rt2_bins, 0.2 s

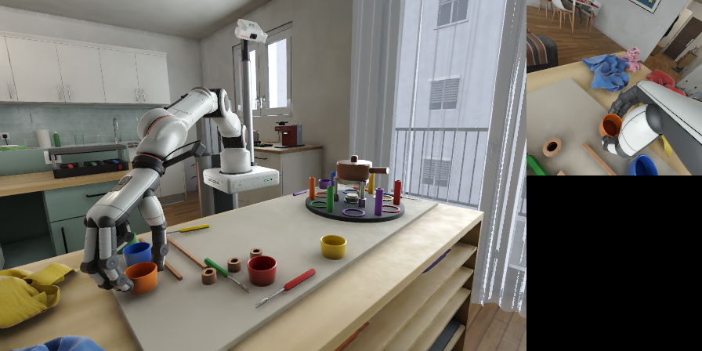R 729 -575 48, 16 7 -98, 39 -92 0, 48, tips 22 30 176, 34 100 178, 9 100 178, -14 59 82, -30 59 74. Base. Camera 1232 -634 315, -81 55 -20, 57 82 -3

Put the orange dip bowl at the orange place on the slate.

0 124 140 139 129 130 125 193 128 130 127 128 127 128 128 128 128 128 129 127 128 128 128 128 128 128
